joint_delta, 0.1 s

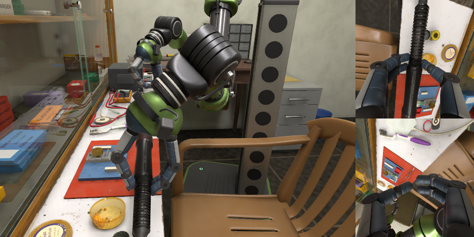R joints -70 27 97 -3 -62 -160, 287 412 141, -2 44 -90, -56 -75 -35, 7, tips 0 -13 129, 12 11 131, -12 11 131. L joints 92 25 96 44 -89 119, 152 809 91, 12 24 -96, 91 36 20, 20, tips 0 20 145, 12 -17 145, -12 -19 145. Torso joints 476. Base. Camera 23 1133 348, 20 -90 -38, -98 -22 2

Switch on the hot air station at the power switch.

R499512512500476499500t500500500i500500500m500500500 L500512514501481516485t500471486i500525488m500525490 T483 B500500500
